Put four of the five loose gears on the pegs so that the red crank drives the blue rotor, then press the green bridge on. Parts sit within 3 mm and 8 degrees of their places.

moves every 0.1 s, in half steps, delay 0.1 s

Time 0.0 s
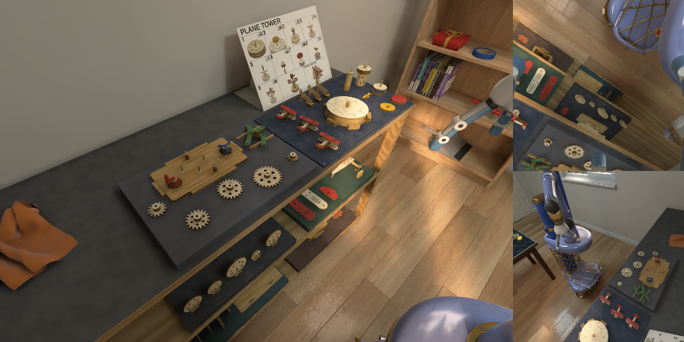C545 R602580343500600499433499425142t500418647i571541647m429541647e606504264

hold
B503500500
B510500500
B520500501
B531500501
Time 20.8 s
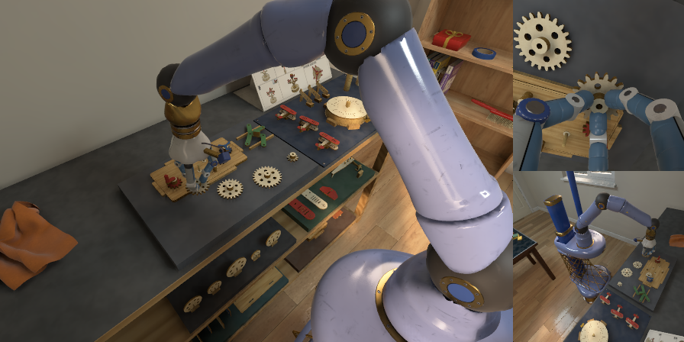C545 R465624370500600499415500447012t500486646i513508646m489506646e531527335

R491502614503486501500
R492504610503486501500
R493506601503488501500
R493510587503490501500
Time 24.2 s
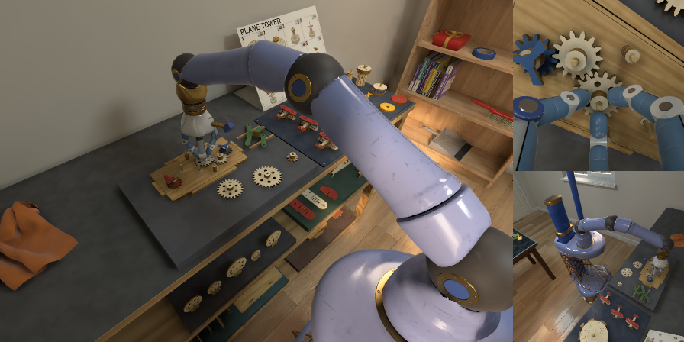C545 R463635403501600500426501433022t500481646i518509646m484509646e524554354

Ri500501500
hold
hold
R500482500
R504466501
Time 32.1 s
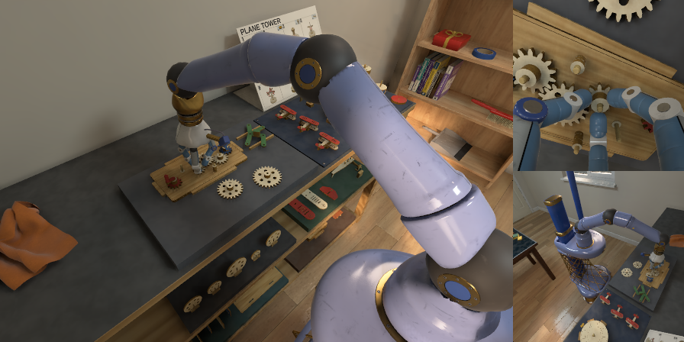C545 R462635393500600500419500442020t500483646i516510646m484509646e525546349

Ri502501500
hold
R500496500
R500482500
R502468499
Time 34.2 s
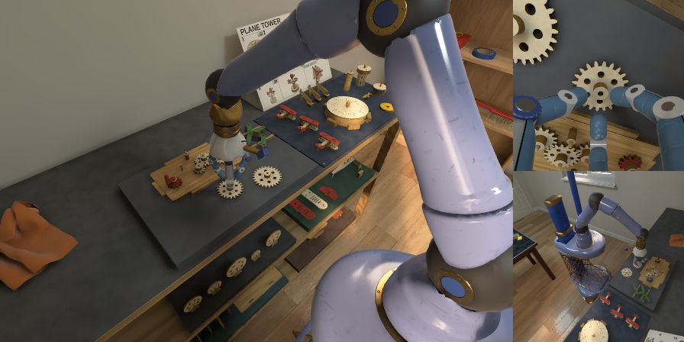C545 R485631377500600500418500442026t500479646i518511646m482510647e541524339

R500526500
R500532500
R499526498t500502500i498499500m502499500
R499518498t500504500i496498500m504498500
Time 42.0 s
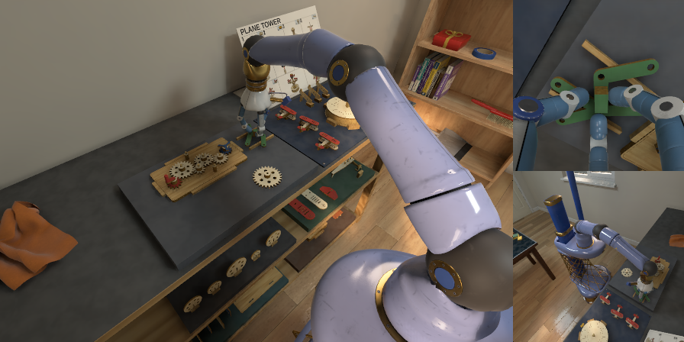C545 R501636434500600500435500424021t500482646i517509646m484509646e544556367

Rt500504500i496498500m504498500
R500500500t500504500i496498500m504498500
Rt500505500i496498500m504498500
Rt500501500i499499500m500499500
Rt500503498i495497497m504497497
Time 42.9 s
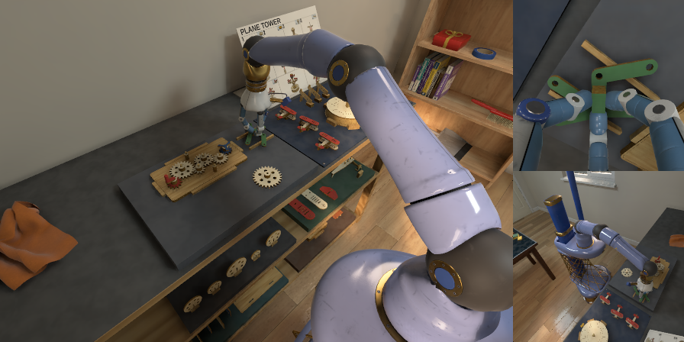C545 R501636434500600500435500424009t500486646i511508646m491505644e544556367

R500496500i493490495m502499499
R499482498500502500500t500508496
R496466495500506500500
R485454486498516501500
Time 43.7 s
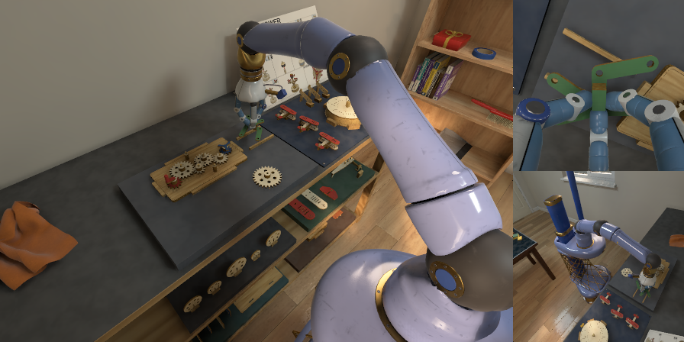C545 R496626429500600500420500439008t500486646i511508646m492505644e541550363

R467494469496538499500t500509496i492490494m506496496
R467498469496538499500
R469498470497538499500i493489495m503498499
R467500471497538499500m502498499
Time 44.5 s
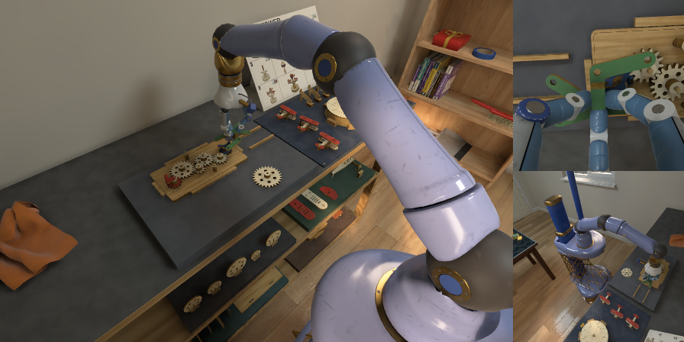C545 R482625417499600497401499490007t500486646i512507646m494504644e533548357

R467500469496538499500
R469500470497538499500
R467500471497538499500
R467500471497538499500
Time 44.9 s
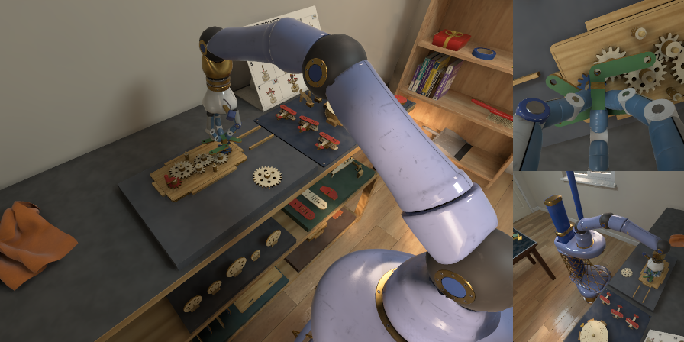C545 R476625411499600495402500518007t500486646i512507646m494504644e529548354

R469500470497538499500
R469500470497538499500
R467502469497536499500
R467506469497538499500
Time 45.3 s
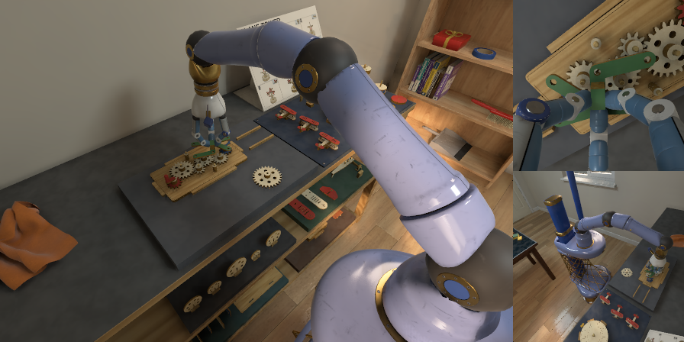C545 R470625405499600494409501541007t500486646i512507646m494504644e526548351

R470508472497536499500
R479512480497526499500
R487514487497516499500
R494510494t500507496i494491495m500499499
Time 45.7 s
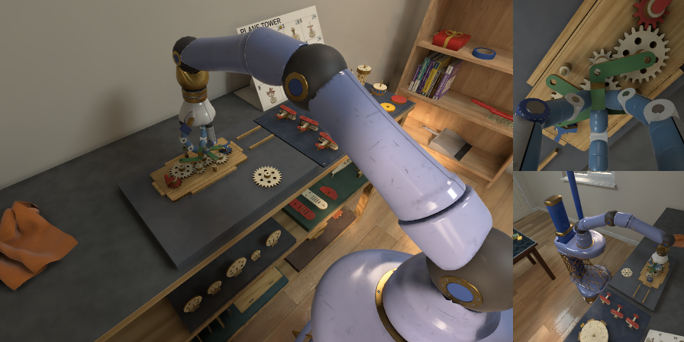C545 R463626400499600493421503561007t500486646i512507646m494504644e522549349

R499504498t500506497i496493496m499500500
hold
Rt500507497i496493497
hold
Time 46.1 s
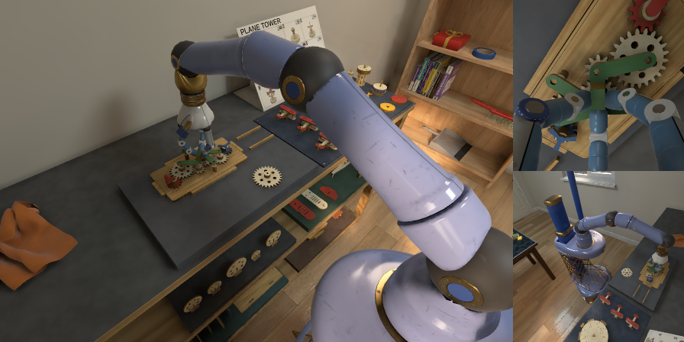C545 R463628399499600493423504564008t500486646i512507646m493504644e522550349

R500504506502504499500t500506498i496495498
R501508510503508497500t500505498i497496498m499500500
R500510506503506497500
R501510502
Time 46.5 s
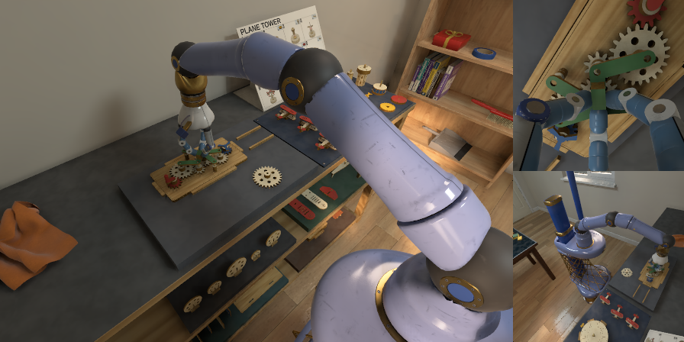C545 R463629400499600494425504566008t500486646i512508646m493504644e521551349

R500512500
R501514502
Ri496494498
Ri497495498
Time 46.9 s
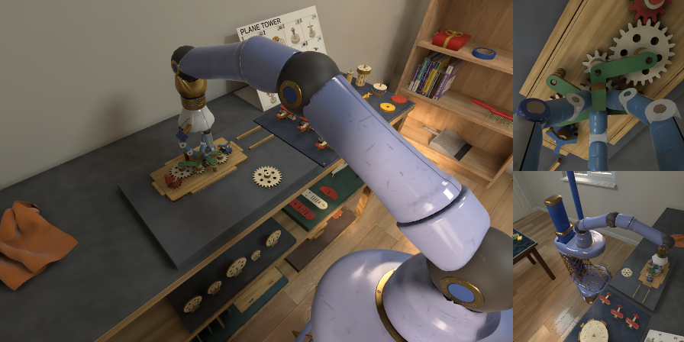C545 R463632401500600495426504567009t500486646i512508646m492504644e520552349

hold
hold
R500508500
R500516500
R500522500
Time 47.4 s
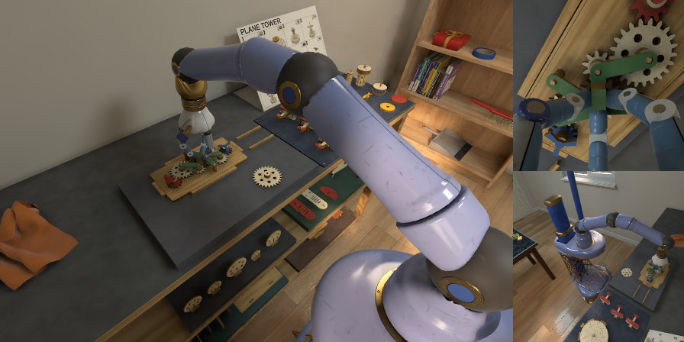C545 R463632401500600495426504567008t500487646i512508646m492504644e520552349

R498526501i495493497m501499500
Rt500504499i493494496m503499499
Rt500505499i491493496m503498499
Ri490493495m504498498
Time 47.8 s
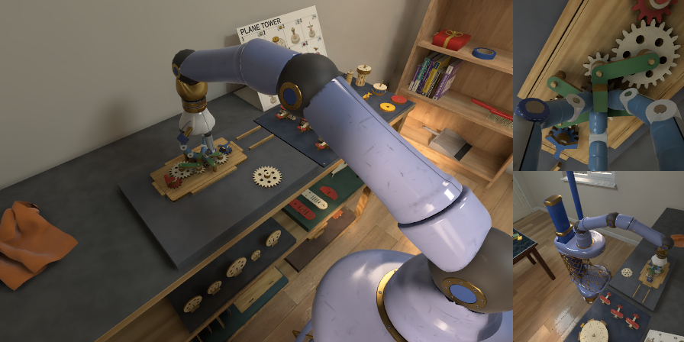C545 R463633400500600495426504567007t500488644i512509646m493504643e520552349

Rt500506498i490492494m505497497
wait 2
R497514503
R497506503
R499500503
R498494501
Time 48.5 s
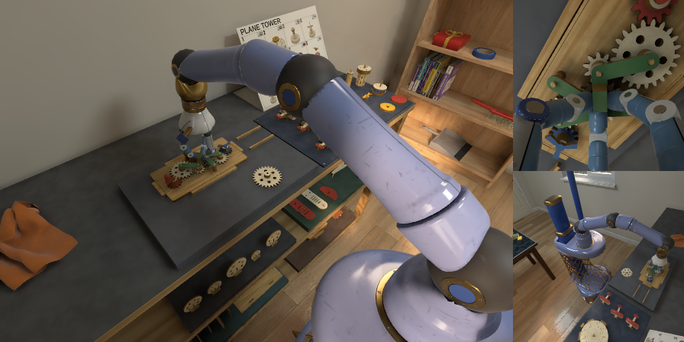C545 R463632400501600494426504567007t500488645i512509646m494503643e520552349

R498494501
hold
hold
Rt500508496m503498498
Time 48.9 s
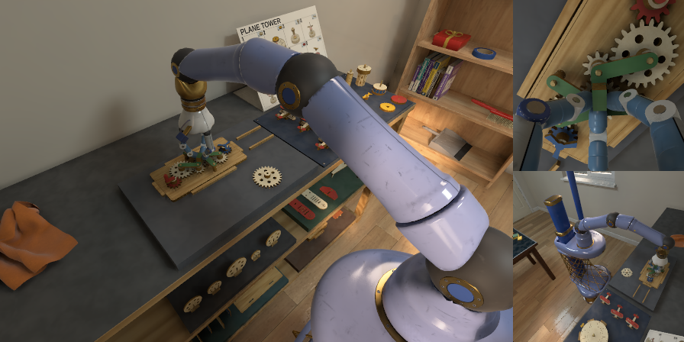C545 R463632401500600495426504567007t500487645i511509646m494503643e520552349

Rt500506497i493494496m503499498
R500500500t500502499i498498499m501500500
R500502500t500499500i501500500m499500500
R500504500t500498500i501501500m499501500
Rt500498500i502501500m498501500
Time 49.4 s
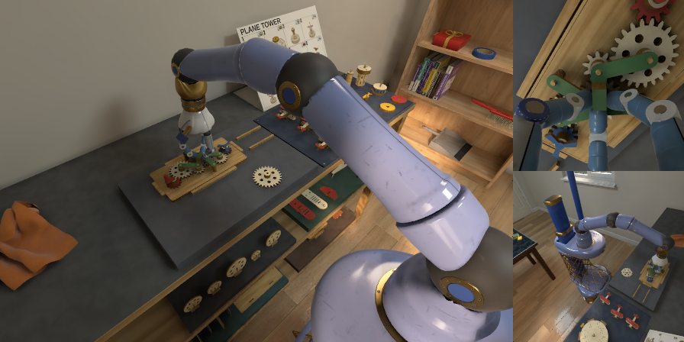C545 R463632401500600495426504567009t500486646i512510646m493503643e520552349

R500500500t500498500i502501500m498501500
R500498500t500494501i505502500m494504501
R500496500t500493501i504501500m492505502
R502490499t500495501i504500500m492505503
R502478499m494504502
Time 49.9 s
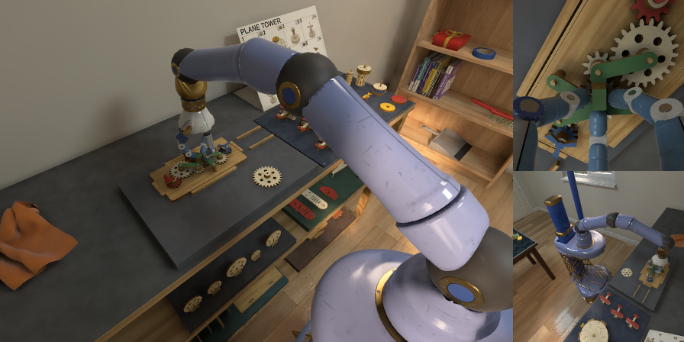C545 R463632401500600495426504567021t500480646i517511646m487507644e520552349

R500464500
R500446500504500501500m498501501
R500432500506500500500
R501436497508500499500
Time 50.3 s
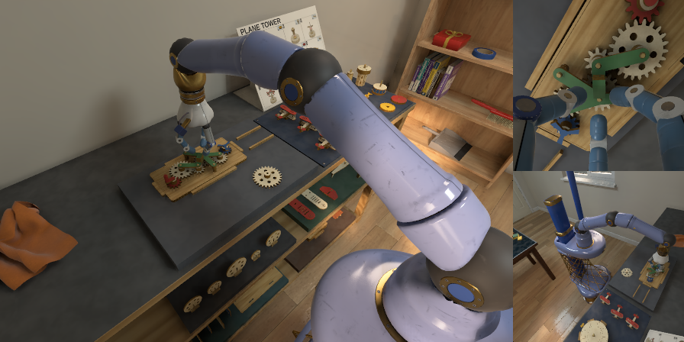C545 R463623401500600497426502567026t500478647i518511646m482510646e522547347

R500454500506500500500
R500476500
hold
hold
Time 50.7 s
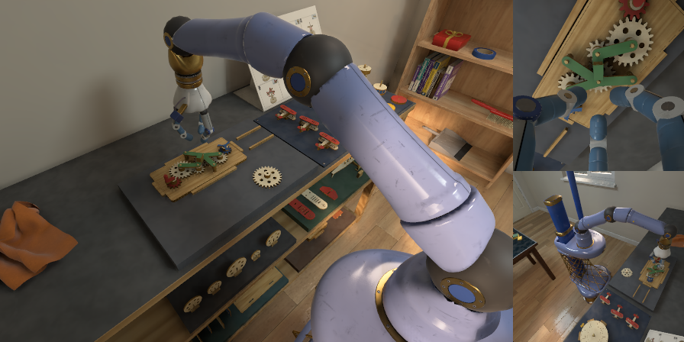C545 R463615401500600500426500567026t500478647i518511646m482510647e522544345

hold
hold
hold
hold
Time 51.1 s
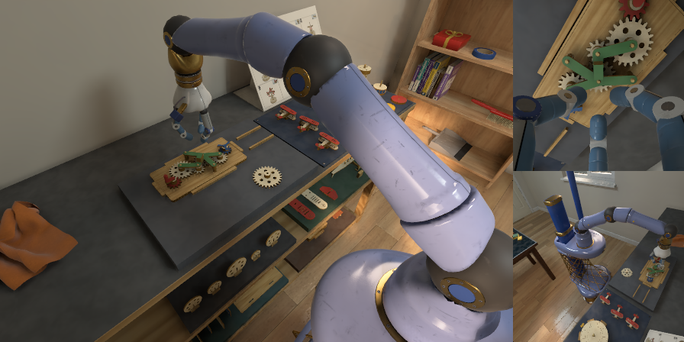C545 R463615401500600500426500567026t500478647i518511646m482510647e522545345

hold
hold
hold
hold
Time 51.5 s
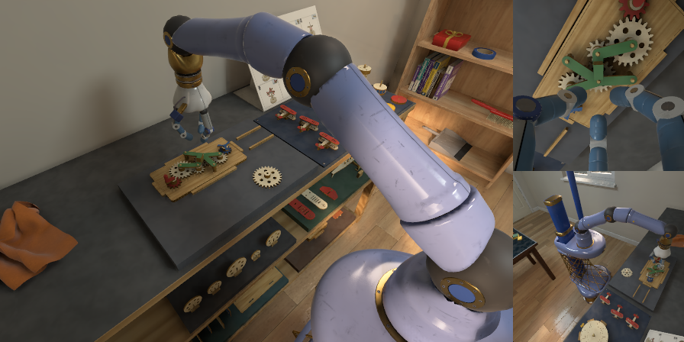C545 R463615401500600500426500567026t500478647i518511646m482510647e522545345

done
